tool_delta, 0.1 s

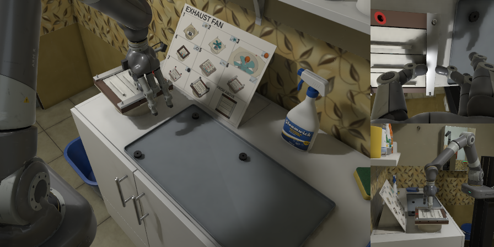R -145 704 848, 3 100 -4, 61 -5 -79, 16, tips 0 -23 158, 30 95 176, 0 17 160, -30 95 176. Camera 809, -1 71 70, 100 2 0

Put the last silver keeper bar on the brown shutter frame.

R500500500500500500502t500498500i500501500m500502500r500500500
